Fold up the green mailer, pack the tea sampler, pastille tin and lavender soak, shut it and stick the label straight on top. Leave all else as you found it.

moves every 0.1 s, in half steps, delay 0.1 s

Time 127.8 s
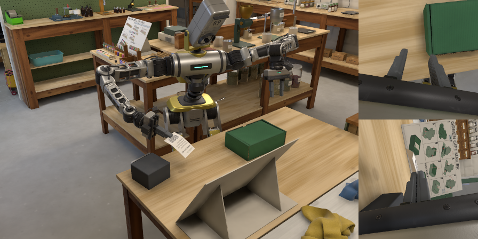C527 R493672550584527452519404479000e409633633 L616659623506597475403500475040e647614699

R621490525520484514500e572436441
R619492532517488511500e575444448
R610496544507500506500
R604502555496514501500 L497502497500500500460
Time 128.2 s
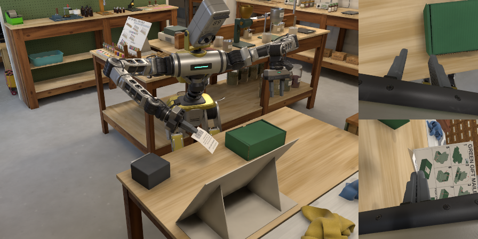C527 R519669556585542468533411469000e424620620 L616659623506597475403500475040e647613699

R597508566489524498500 L485506478498496505500
R592510570485528495500 L472512453496490512500
R590510569483530494500 L455520425496484518500
R590510569483530494500e601530449 L441524407493480522500
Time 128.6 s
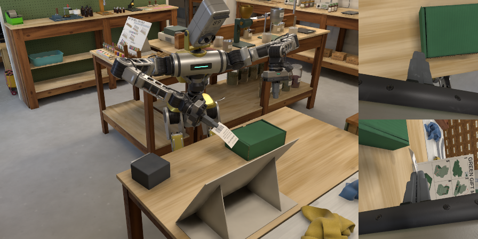C527 R541671570579539453527408471000e434620614 L612660618503596474404496472000e646612695

R590510569483530494500e629526452 L439526399492480524500
R590508569483530494500e652532462 L439526399492480524500
R588508569483530494500e665542479 L439526399492480524500
R583508567483530494500e666548499 L440524403490480525500
